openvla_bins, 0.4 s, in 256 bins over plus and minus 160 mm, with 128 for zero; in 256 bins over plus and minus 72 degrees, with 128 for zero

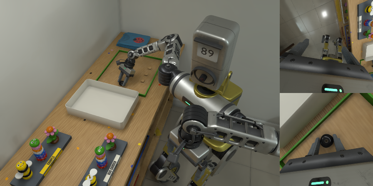R -123 -72 1597, -39 85 36, -64 -53 56, 43. L 138 219 743, 0 73 69, -61 -55 58, 110. Base. Camera 1069, 1 -73 -69

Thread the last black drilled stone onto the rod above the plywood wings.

127 119 119 128 128 128 81 128 128 128 128 128 128 255 128 128 128
